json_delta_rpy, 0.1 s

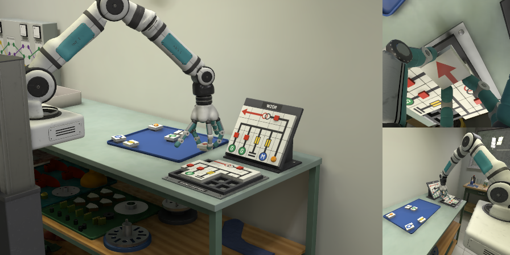R 574 -274 947, 0 -6 -100, 8 -99 6, 49, tips 0 -32 147, 112 -37 129, 17 27 146, -18 27 146, -117 -38 125. Base. Camera -882 -1652 1574, 68 68 -27, 70 -71 -1

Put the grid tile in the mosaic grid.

{"arm": {"position": {"x": 0.4, "y": -2.8, "z": -9.1}, "rotation": {"roll": -0.2, "pitch": -0.1, "yaw": -0.8}, "grip": 0.22}}
